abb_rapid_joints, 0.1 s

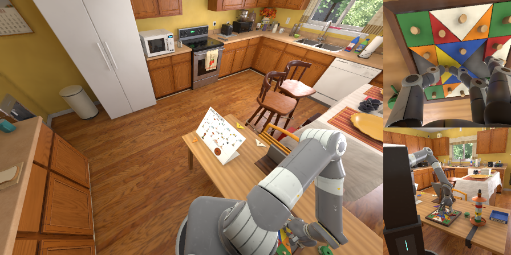R joints 41 71 -43 123 -69 -51 6, 116 -384 45, 5 3 -100, 88 48 6, 7, tips 0 -17 175, 30 95 176, 0 14 178, -30 99 175. Torso joints 875. Base. Camera 18 165 1002, 66 7 -75, 11 -99 0
MoveAbsJ [41.1,70.6,-43.3,122.9,-69.0,-51.3,6.3], vmax, fine, tool0;
g_MoveTo 7.5;
Set_thumb [0.0,-17.2,175.5];
Set_index [30.3,94.8,176.4];
Set_middle [0.0,13.6,177.7];
Set_ring [-30.3,99.3,174.9];
Set_torso [875.4];
Set_base [0.0,0.0,0.0];

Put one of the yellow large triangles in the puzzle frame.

g_MoveTo 6.9;
Set_thumb [0.0,-18.7,175.5];
Set_index [30.3,94.5,176.5];
Set_ring [-30.3,99.1,175.0];
Set_base [-0.1,0.0,0.0];
